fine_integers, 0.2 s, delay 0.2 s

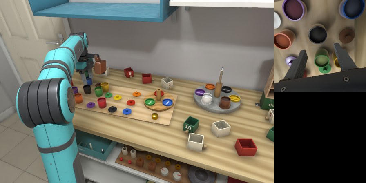R 754 138 101, 0 0 -100, 97 -23 0, 57. Camera -154 -244 641, 82 10 -57, 8 -100 -6
75423,13807,10101,24570,19498,-14,5686

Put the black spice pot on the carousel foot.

75777,16029,8475,24612,19537,72,5686
